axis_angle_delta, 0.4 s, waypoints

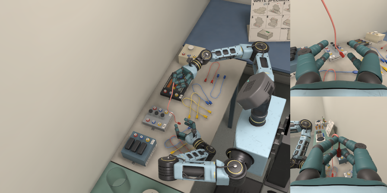R 485 -108 394, 34 94 -9, 94 -34 0, 0, tips 18 -7 133, 19 7 132, -19 12 131, -19 -10 131. L 427 -19 165, 86 -50 0, -50 -86 0, 48, tips 18 32 131, 19 -32 131, -19 -32 131, -19 32 131. Base. Camera -12 835 1615, 38 -51 -77, -88 -46 -13

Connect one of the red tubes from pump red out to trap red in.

right position: 0.0 0.0 0.0; thumb: 0.0 1.7 -0.9; index: 0.0 -2.3 -1.2; middle: 0.0 -2.2 -1.1; ring: 0.0 2.1 -1.0
left position: -0.1 0.0 -0.2; rotation: -0.71 0.44 0.56 3.6; gripper: 3.3; thumb: 0.0 -1.1 0.0; index: 0.0 1.1 0.0; middle: 0.0 1.1 0.0; ring: 0.0 -1.1 0.0
base: 0.0 0.0 0.0
